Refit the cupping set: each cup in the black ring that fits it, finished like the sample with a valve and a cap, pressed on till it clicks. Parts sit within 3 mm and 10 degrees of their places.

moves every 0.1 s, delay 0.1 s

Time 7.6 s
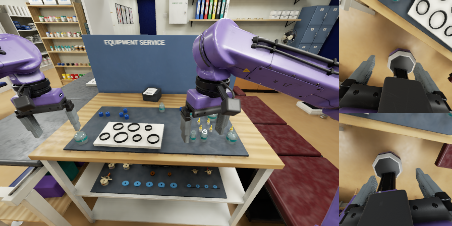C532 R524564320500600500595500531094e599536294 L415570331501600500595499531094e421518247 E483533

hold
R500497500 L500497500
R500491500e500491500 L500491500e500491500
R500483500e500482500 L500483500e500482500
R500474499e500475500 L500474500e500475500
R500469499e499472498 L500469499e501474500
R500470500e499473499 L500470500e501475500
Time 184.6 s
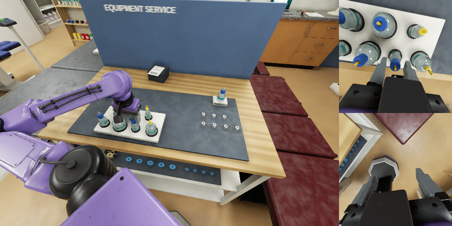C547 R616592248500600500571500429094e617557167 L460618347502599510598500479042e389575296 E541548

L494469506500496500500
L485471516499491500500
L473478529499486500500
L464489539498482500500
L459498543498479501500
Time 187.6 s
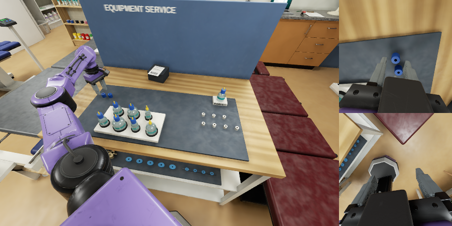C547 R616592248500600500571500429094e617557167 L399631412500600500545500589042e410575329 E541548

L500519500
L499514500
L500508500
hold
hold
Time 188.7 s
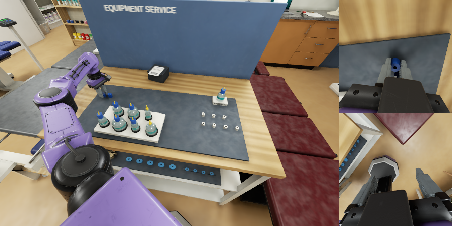C547 R616592248500600500571500429094e617557167 L399637412500600500545500589023e410576329 E541548

L500496500500500500490
L500489500500500500490
L502478499500501500500
L505468496500502500500
L514462490500503500500
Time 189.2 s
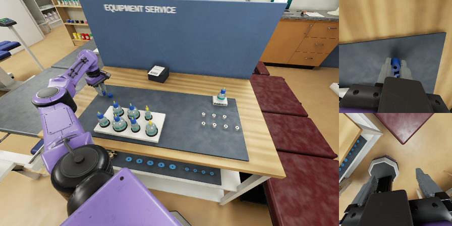C547 R616592248500600500571500429094e617557167 L399633412500600500545500589023e410575329 E541548

L527462483500504500500
L538467475500506500500
L546474470499507500500
L550481467499508500500
L552485467499508499500
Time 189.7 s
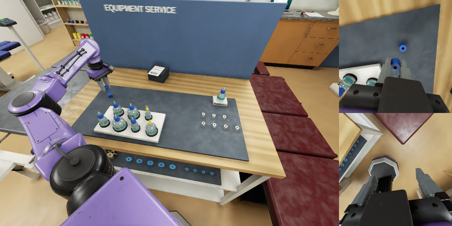C547 R616592248500600500571500429094e617557167 L413618403499600501552500585023e402573321 E541548

L552488467499509499500
L552489466498509499500
L552489466498509499500
L553489466499509499500e499495497
L553489466499509499500
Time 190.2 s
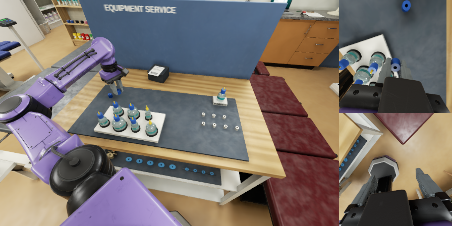C547 R616592248500600500571500429094e617557167 L437612388500600501563500577023e398572315 E541548

L553489466499509500500
L553489466499508500500
L553490466499508500500
L551492468499507499500
L547494470499506499500
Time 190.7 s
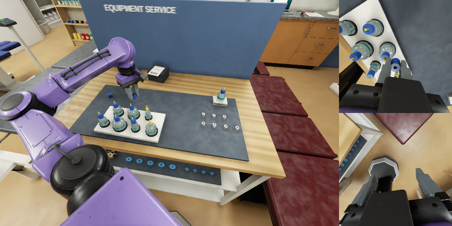C547 R616592248500600500571500429094e617557167 L460607373499600501573500568023e399571317 E541548

L538498476499504499500
L527502483499503500500
L515504490
L507503495
hold
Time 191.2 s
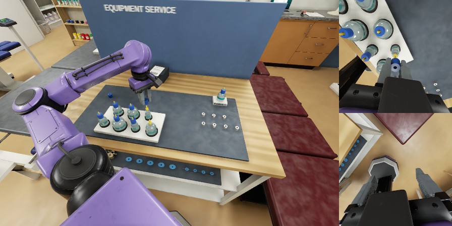C547 R616592248500600500571500429094e616557167 L474607364499600500576500564023e404572323 E541548

hold
hold
L500508500
L500516500
L500523499
L499525499
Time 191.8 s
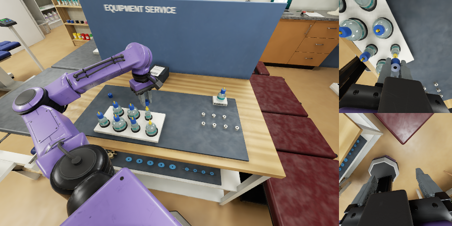C547 R616592248500600500571500429094e616557167 L474609364499600500577501564023e404572323 E541548

L499523500
L500519500
L500515500
L500512499
L500511500
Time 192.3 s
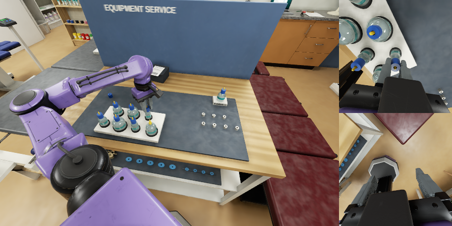C547 R616592248500600500571500429094e617557167 L474619364500600500577500564023e403572321 E541548

L500513500
hold
L500512500499501500500
L500507500
L500501500
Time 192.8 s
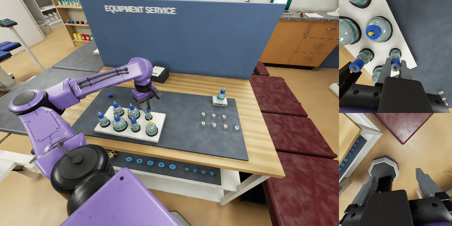C547 R616592249500600500571500429094e617557168 L474620365500600501577499564023e402572322 E541548

L500497500
L500495500
L500494500
hold
hold
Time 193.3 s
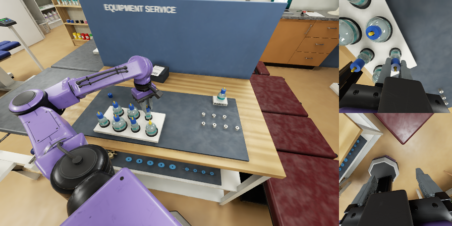C547 R616592248500600500571500429094e617557167 L474618364500600500577500564023e402572321 E541548

hold
hold
hold
L500503499
L500505500
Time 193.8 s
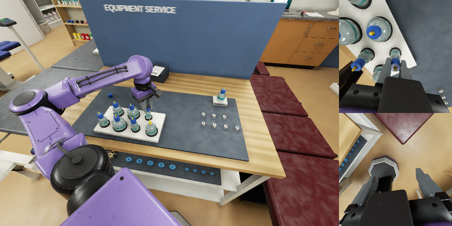C547 R616592248500600500571500429094e617557167 L474618364500600500577500564023e402572321 E541548

L500505500
hold
hold
hold
L500500500500500500520
hold
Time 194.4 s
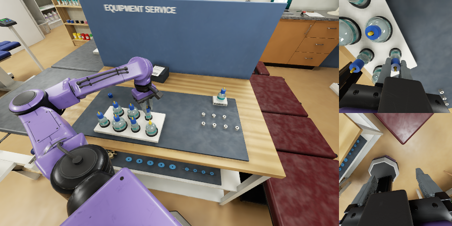C547 R616592248500600500571500429094e617557167 L474619364500600500577500564023e402572321 E541548

hold
hold
L500495499
L500486499
L498476501
L494470505500501500500
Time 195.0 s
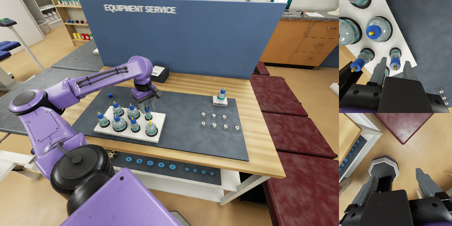C547 R616592248500600500571500429094e617557167 L474618364500600500577500564043e402572321 E541548

L484472512500502500500
L470481522500504500500
L458492531500505500500
L450502536500507500500
L448508538500508500500
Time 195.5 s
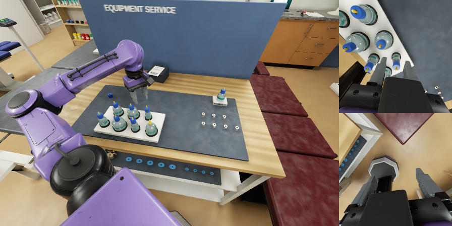C547 R616592248500600500571500429094e616557167 L465607371500600500580500561043e401572320 E541548

L448511538500508501500
L449513538500508501500
L448513538500509501500
L448514538501509500500
L448513538501509500500
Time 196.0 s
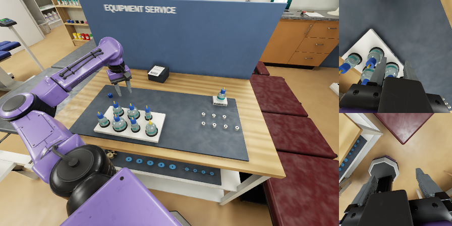C547 R616592248500600500571500429094e616557167 L441612388500600499587500550043e399573317 E541548

L449515538501508501500
L449516537501508501500
L453520535501507501500
L458523531501507501500
L468524524501505501500
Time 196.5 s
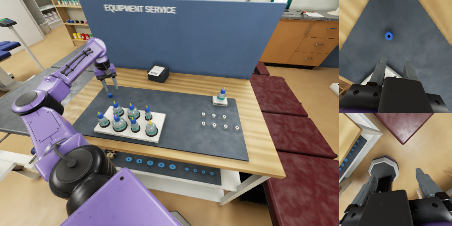C547 R616592248500600500571500429094e617557167 L418619404501600499592499538043e404573323 E541548

L480522515501503501500
L491516507
L497509503501501501500
L499503501
hold
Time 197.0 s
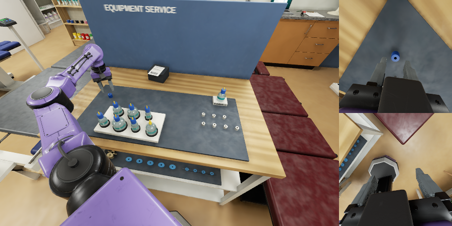C547 R616592248500600500571500429094e617557167 L409628411500600499594500534043e408574327 E541548

hold
L500507500
L500514500
L500520500
L500522500
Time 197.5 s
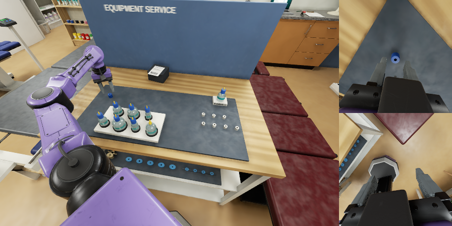C547 R616592248500600500571500429094e617557167 L409630411500600500594500533043e408574327 E541548

L500519500
L500514499
L501507500
hold
hold
